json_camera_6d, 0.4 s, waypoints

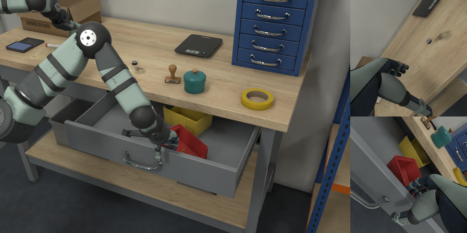R -36 116 1134, 1 82 57, 41 -52 75, 54, tips 13 7 105, 18 73 106, 3 73 105, -10 74 102. L -366 -267 1353, 1 82 57, -41 52 -75, 81, tips 13 10 103, 18 -89 104, 3 -89 105, -11 -90 102. Camera 852, -1 -82 -57
{"right": {"position": [-0.036, 0.116, 1.134], "rotation": [-0.912, -0.226, 0.341, 0.409, -0.518, 0.751], "gripper": 0.054, "thumb": [0.013, 0.007, 0.105], "index": [0.018, 0.073, 0.106], "middle": [0.003, 0.073, 0.105], "ring": [-0.010, 0.074, 0.102]}, "left": {"position": [-0.366, -0.267, 1.353], "rotation": [0.912, 0.230, -0.340, -0.411, 0.525, -0.746], "gripper": 0.081, "thumb": [0.013, 0.010, 0.103], "index": [0.018, -0.089, 0.104], "middle": [0.003, -0.089, 0.105], "ring": [-0.011, -0.090, 0.102]}}

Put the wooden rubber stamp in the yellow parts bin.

{"right": {"position": [-0.055, 0.144, 1.104], "rotation": [-0.912, -0.226, 0.342, 0.410, -0.519, 0.750], "gripper": 0.044, "thumb": [0.013, 0.007, 0.105], "index": [0.018, 0.073, 0.106], "middle": [0.003, 0.073, 0.105], "ring": [-0.010, 0.073, 0.102]}, "left": {"position": [-0.366, -0.268, 1.354], "rotation": [0.912, 0.229, -0.341, -0.410, 0.525, -0.745], "gripper": 0.081, "thumb": [0.013, 0.010, 0.103], "index": [0.018, -0.089, 0.104], "middle": [0.003, -0.089, 0.105], "ring": [-0.011, -0.090, 0.102]}}
